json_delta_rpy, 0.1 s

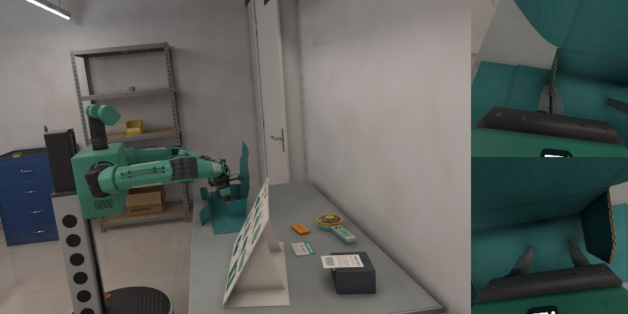R 628 -140 16, 21 -2 -98, -11 -99 0, 70. L 650 58 45, 56 -7 -82, -12 -99 0, 3. Base. Camera 347 -1884 647, 18 96 -21, 98 -20 -9

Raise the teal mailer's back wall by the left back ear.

{"left": {"position": {"x": 0.6, "y": 0.8, "z": -0.3}, "rotation": {"roll": 0.1, "pitch": 0.6, "yaw": -0.1}}}
